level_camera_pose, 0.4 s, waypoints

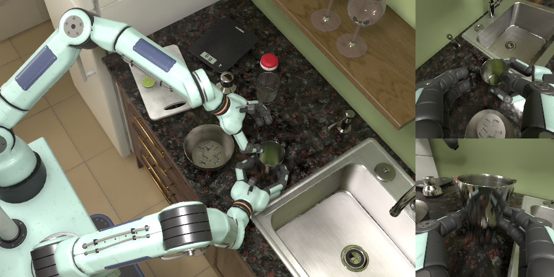R 197 1465 737, 46 26 85, 88 0 -48, 66, tips 0 -47 176, 15 42 178, -15 40 178. L 164 1331 774, 65 76 -4, -17 9 -98, 67, tips 0 45 176, 15 -44 178, -15 -44 178. Camera 1533, 1 87 50, 100 -1 0
R549866434546526585588500452066t500500500i500500500m500500500 L541833444565576496483509402067t500500500i500500500m500500500

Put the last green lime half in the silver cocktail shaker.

R549866434546526585588500452051t500509499i500491499m500493499 L522833460564577502493508401068i500499500m500499500
